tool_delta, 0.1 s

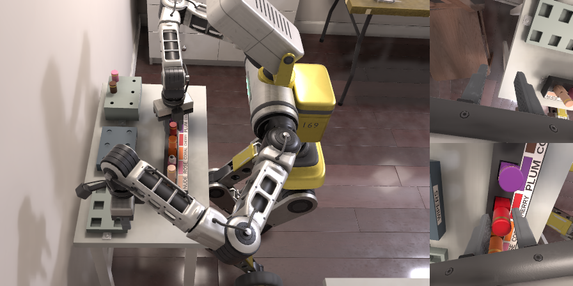R -50 1063 948, 0 100 0, 91 0 42, 31. L -136 947 557, 0 100 0, -3 0 100, 40. Base. Camera 1153, 6 76 64, 100 -8 0

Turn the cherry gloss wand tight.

R500500500500500440500 L500500500500500500500 B500500500
